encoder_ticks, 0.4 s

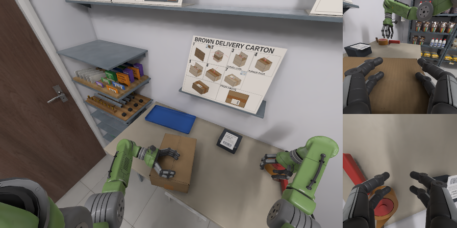R joints 33 17 35 56 76 -147 -30, 520 -411 105, 8 26 -96, 45 85 26, 44, tips 18 -30 147, 18 30 147, -18 30 147, -18 -30 147. L joints 16 -20 77 20 123 -135 32, 438 62 140, -7 -97 -22, -100 7 0, 75, tips 19 46 147, 18 -45 146, -18 -45 147, -18 45 147. Torso joints 783. Base. Camera 111 15 786, 72 14 -68, 19 -98 0
2427,2242,2448,2689,2909,372,1703,44,18,-30,147,18,30,147,-18,30,147,-18,-30,147,2233,1816,2929,2270,3444,515,2412,75,19,46,147,18,-45,146,-18,-45,147,-18,45,147,783,0,0,2048

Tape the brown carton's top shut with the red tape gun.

2468,2335,2296,2757,2684,435,1358,44,18,-30,147,18,30,147,-18,31,146,-18,-30,147,2231,1823,2916,2269,3436,521,2401,75,19,46,147,18,-45,146,-18,-46,147,-18,33,146,782,0,0,2048
